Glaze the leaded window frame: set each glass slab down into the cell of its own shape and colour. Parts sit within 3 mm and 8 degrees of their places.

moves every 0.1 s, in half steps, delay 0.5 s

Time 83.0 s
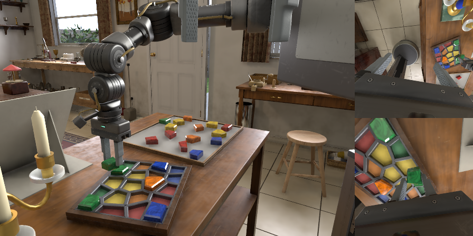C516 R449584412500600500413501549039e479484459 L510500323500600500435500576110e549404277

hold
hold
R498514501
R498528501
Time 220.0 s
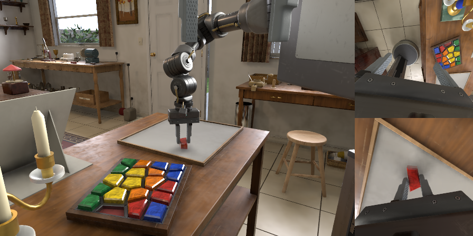C516 R501590474499600499402499481029e523486520 L510500323500600500435500576110e549404277

R452490393500556500500e403496412
R449494387498556501500e408500399
R449498387498558501500
R449500387500558500500
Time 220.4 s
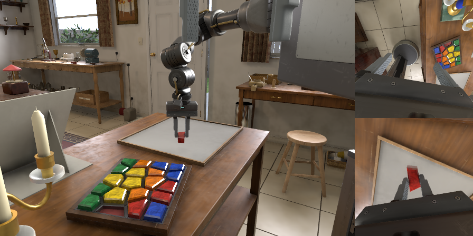C516 R498584468499600499400499498029e518484517 L510500323500600500435500576110e549404277

R451500388500558500500
R449500387500558500500
R451502388498556501500
R451502388500556500500
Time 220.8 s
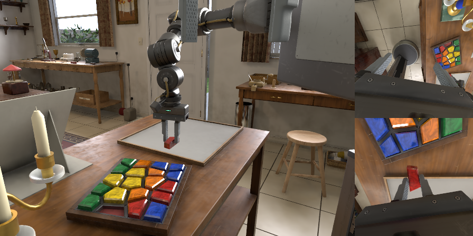C516 R489582447500600500407500535029e499484500 L510500323500600500435500576110e549404277

R449502389501556502500
R449504387500558503500e475510384
R450508391498556501500
R450512391498556501500
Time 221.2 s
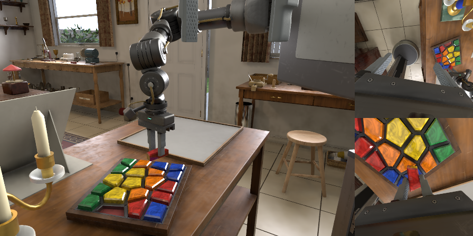C516 R477582421500600500432500573029e483487472 L510500323500600500435500576110e549404277

R455516400500554500500
R463516416501548502500
R472514437500538503500
R484508467500522503500
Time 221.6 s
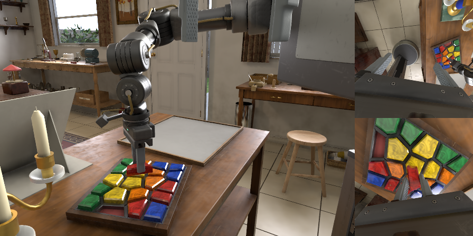C516 R467583399500600500466499594029e478490449 L510500323500600500435500576110e549404277

hold
hold
hold
R500500503500500500500
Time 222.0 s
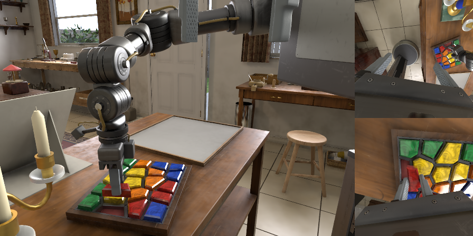C516 R459586379500600501501499600029e479494429 L510500323500600500435500576110e549404277

R500498500
R500502500
R500514500499500498500
R501528502
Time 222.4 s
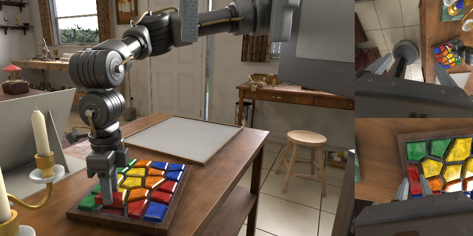C516 R457587377499600501507499600029e479495428 L510500323500600500435500576110e549404277

R500528500
R500520500
R500516500
R502516499
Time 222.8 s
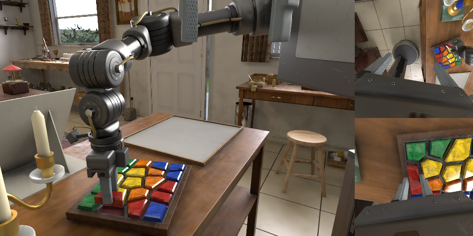C516 R457587377499600501507500600029e479495428 L510500323500600500435500576110e549404277

R500514500
R500508500
hold
hold
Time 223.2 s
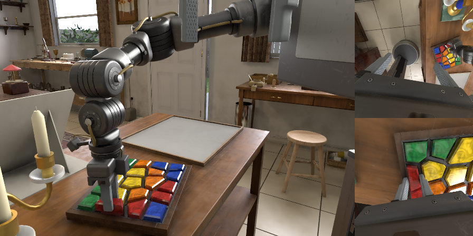C516 R457592377500600500508500600029e480498427 L510500323500600500435500576110e549404277

R500502500500500500510
R500502500500500500503
R500500500
R499492506
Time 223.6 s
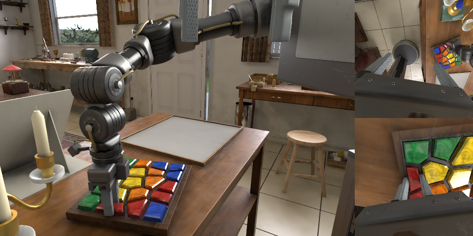C516 R457595377500600500508500600029e480500426 L510500323500600500435500576110e549404277

R500482503
R500468500
R500460500
R500470500
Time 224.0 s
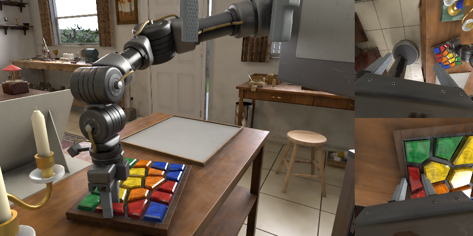C516 R457595376500600500507500600036e480500426 L510500323500600500435500576110e549404277

hold
hold
hold
hold
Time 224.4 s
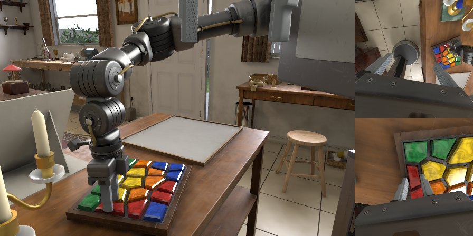C516 R457589377500600500507500600032e479496428 L510500323500600500435500576110e549404277

R517466505500500500540e494466518
R534432514500500500540e488432533
R547406523498500501540e487406547
R555406530500500500540e492400545
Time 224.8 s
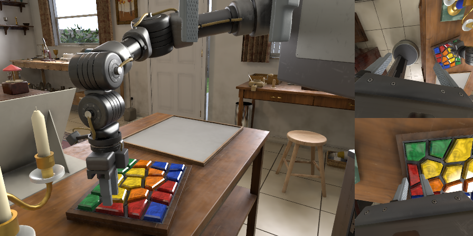C516 R457588377500600500508500600032e479495428 L510500323500600500435500576110e549404277

R550422529502500499540e498416535
R539446523502500499532e502438522
R522470511e501462514
R508490504
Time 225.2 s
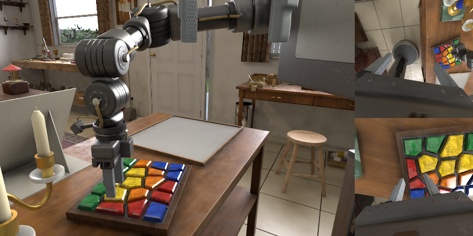C516 R462577379499600500507500600063e477485433 L510500323500600500435500576110e549404277

hold
hold
hold
hold
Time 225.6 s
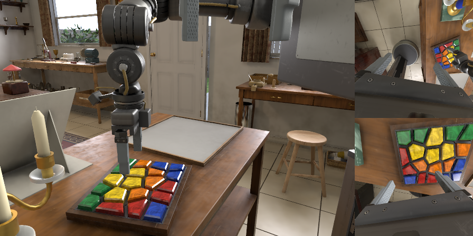C516 R470565384499600500508500600110e477473438 L510500323500600500435500576110e550404277

hold
hold
hold
hold
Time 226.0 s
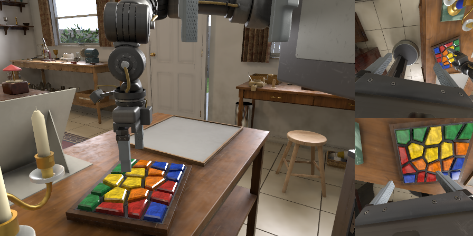C516 R470565384499600500508500600110e477471439 L510500323500600500435500576110e549404277

hold
hold
hold
hold
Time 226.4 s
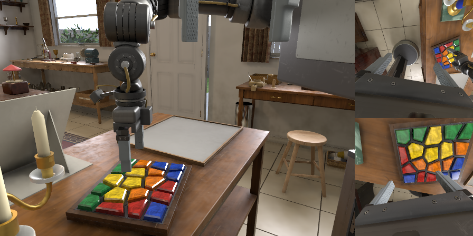C516 R470565384500600500508500600110e477471439 L510500323500600500435500576110e549404277

hold
hold
hold
hold
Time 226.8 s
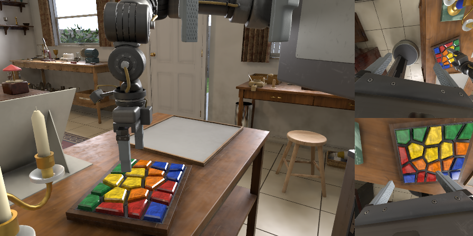C516 R470565384500600500508500600110e477471439 L510500323500600500435500576110e549404277

done
